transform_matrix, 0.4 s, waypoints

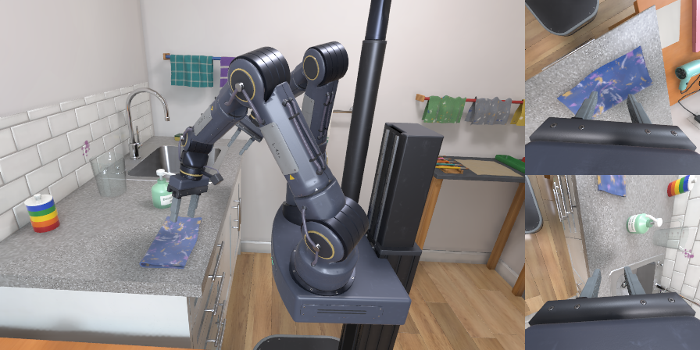R 313 -327 1113, 58 1 -82, 82 1 58, 42. L 440 -9 1006, 22 13 -97, 54 81 23, 54. Base. Camera 220 729 1451, -1 -92 -39, -100 0 3
right matrix: -0.015 0.816 0.578 0.313 1.000 0.013 0.007 -0.327 -0.002 0.578 -0.816 1.113; gripper: 0.042
left matrix: -0.811 0.541 0.224 0.440 0.575 0.808 0.131 -0.009 -0.110 0.235 -0.966 1.006; gripper: 0.054
base: 0.000 0.000 0.000

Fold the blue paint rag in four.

right matrix: -0.015 0.817 0.576 0.311 1.000 0.013 0.007 -0.331 -0.001 0.576 -0.817 1.114; gripper: 0.045
left matrix: -0.987 0.150 0.052 0.461 0.153 0.987 0.051 -0.079 -0.043 0.059 -0.997 0.981
